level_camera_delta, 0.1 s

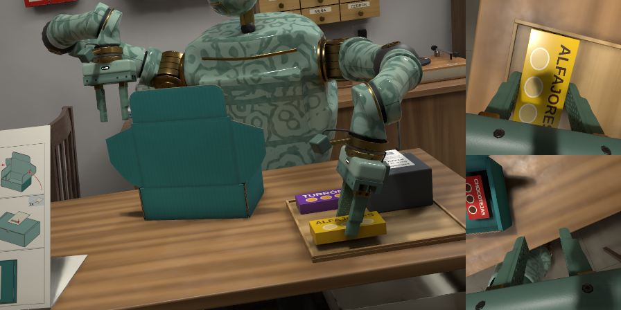R -304 259 1347, -3 98 -21, -99 0 14, 40. L 142 419 961, -30 95 -2, -8 0 100, 53. Base. Camera 1300, -4 28 96, 99 13 0

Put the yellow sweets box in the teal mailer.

R500500501500500500500 L499444503500499500495 B500500500
